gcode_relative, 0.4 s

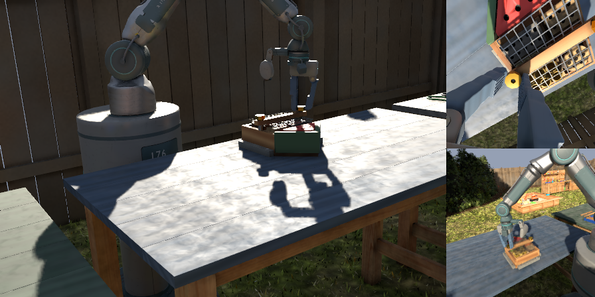R 440 349 874, -4 -4 -100, -89 -46 5, 27. Base. Camera 1367 -916 1191, -68 68 -28, 71 70 -5

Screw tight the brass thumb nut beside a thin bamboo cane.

G91 G1 X0.1 Y11.7 Z-0.3 A0.4 B-0.3 C-49.4 S0.0
